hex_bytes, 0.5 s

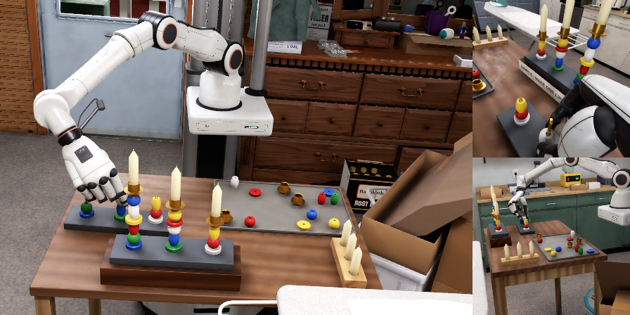R -249 783 1270, 38 90 24, 51 1 -86, 12, tips 22 42 176, 22 87 178, 10 64 89, -14 61 79, -31 60 72. Camera 874, 4 45 89, 100 -8 0

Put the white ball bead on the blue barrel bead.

84A7FE767800800800DF87F27448257E38A6820800800800800800800800800800
